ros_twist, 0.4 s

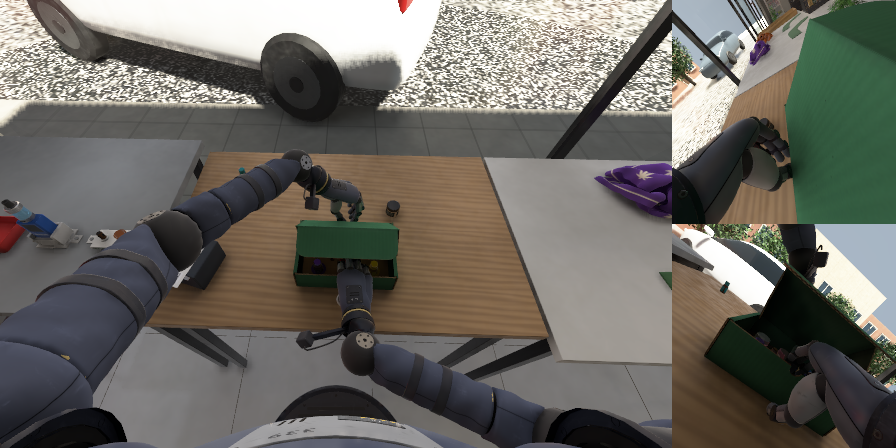R 423 -21 41, 50 3 -87, 87 3 50, 57, tips 15 12 124, 21 84 125, 4 85 126, -12 82 122, -28 84 109. L 593 -32 70, -9 -8 -99, -19 98 -7, 8, tips 15 -35 124, 21 -58 125, 4 -58 125, -12 -59 122, -27 -61 109. Base. Head 0 54. Camera 123 0 706, 58 0 -81, 0 -100 0

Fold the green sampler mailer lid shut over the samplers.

right_twist: {linear: {x: -0.036, y: -0.005, z: 0.038}, angular: {x: 0.00, y: 0.00, z: 0.00}}
right_gripper: {position: 0.056}
right_thumb: {thumb_x: 0.000, thumb_y: 0.000, thumb_z: 0.000}
right_index: {index_x: 0.000, index_y: -0.006, index_z: 0.003}
right_middle: {middle_x: 0.002, middle_y: -0.009, middle_z: -0.002}
right_ring: {ring_x: 0.000, ring_y: 0.000, ring_z: 0.000}
right_little: {little_x: 0.000, little_y: 0.000, little_z: 0.000}
left_twist: {linear: {x: 0.000, y: 0.000, z: 0.000}, angular: {x: 0.00, y: 0.00, z: 0.00}}
left_gripper: {position: 0.009}
left_thumb: {thumb_x: 0.000, thumb_y: 0.000, thumb_z: 0.000}
left_index: {index_x: 0.000, index_y: 0.000, index_z: 0.000}
left_middle: {middle_x: 0.000, middle_y: 0.000, middle_z: 0.000}
left_ring: {ring_x: 0.000, ring_y: 0.000, ring_z: 0.000}
left_little: {little_x: 0.000, little_y: 0.000, little_z: 0.000}
cmd_vel: {linear: {x: 0.000, y: 0.000}, angular: {z: 0.000}}
head: {pan: 0.00, tilt: 0.00}
